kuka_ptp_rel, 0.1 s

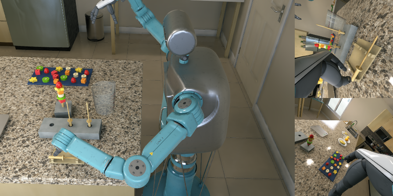R joints 114 58 -49 98 82 -115 35, 448 -348 384, 0 0 -100, 100 0 0, 96, tips 15 -12 123, 21 106 124, 4 106 125. L joints 71 51 -56 84 97 -62 -79, 600 255 69, 50 -1 -87, 3 100 0, 10, tips 15 -29 124, 15 -64 125, 6 -44 74. Torso joints 298. Base. Camera 258 1056 991, -3 -79 -62, -100 1 4

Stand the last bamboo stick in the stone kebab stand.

L: PTP_REL {A1 -1.19, A2 0.10, A3 0.09, A4 0.18, A5 -0.03, A6 0.96, A7 -0.88}
L: GRIP(10.3)
